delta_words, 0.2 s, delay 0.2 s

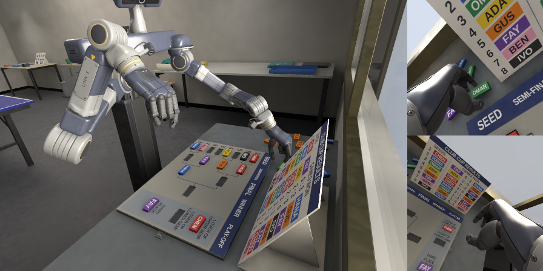R -116 212 521, 0 100 0, 87 0 -49, 17, tips 15 24 124, 15 69 125, 7 43 74, -10 40 66, -22 39 60. L 276 513 780, -1 100 0, -82 -1 58, 20, tips 14 -23 124, 15 -72 125, 6 -43 74, -10 -41 65, -21 -39 58. Base. Camera 546, -3 44 90, 100 7 0

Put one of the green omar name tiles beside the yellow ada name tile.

R right 0 close 1t500501500i501499500m500500500r500500500l500500500 L right 14 down 6 near 7 cw 1 open 1t500500500i500500500m500500500r500500501l500500501 B500500500
